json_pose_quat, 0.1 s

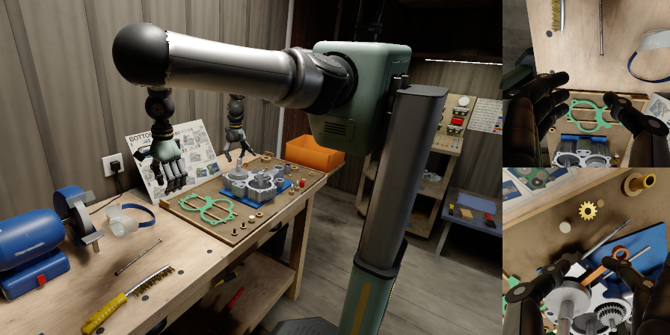R 601 -127 131, -1 -1 -100, -31 -95 1, 38, tips 0 -29 145, 23 100 131, 0 27 147, -23 97 134. L 451 371 232, -1 0 -100, 100 -1 -1, 42, tips 0 31 144, 23 -30 146, 0 -29 146, -23 -29 146. Base. Camera -198 833 632, 54 -74 -40, -80 -60 4
{"right": {"position": [0.601, -0.127, 0.131], "rotation": [0.005, 0.988, -0.156, -0.005], "gripper": 0.038, "thumb": [0.000, -0.029, 0.145], "index": [0.023, 0.100, 0.131], "middle": [0.000, 0.027, 0.147], "ring": [-0.023, 0.097, 0.134]}, "left": {"position": [0.451, 0.371, 0.232], "rotation": [0.002, -0.709, -0.705, 0.003], "gripper": 0.042, "thumb": [0.000, 0.031, 0.144], "index": [0.023, -0.030, 0.146], "middle": [0.000, -0.029, 0.146], "ring": [-0.023, -0.029, 0.146]}, "base": [0.000, 0.000, 0.000]}

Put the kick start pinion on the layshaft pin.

{"right": {"position": [0.623, -0.133, 0.121], "rotation": [0.003, 1.000, 0.006, -0.002], "gripper": 0.042, "thumb": [0.000, -0.031, 0.145], "index": [0.023, 0.103, 0.129], "middle": [0.000, 0.029, 0.147], "ring": [-0.023, 0.099, 0.132]}, "left": {"rotation": [0.002, -0.709, -0.705, 0.002], "index": [0.023, -0.029, 0.146]}}
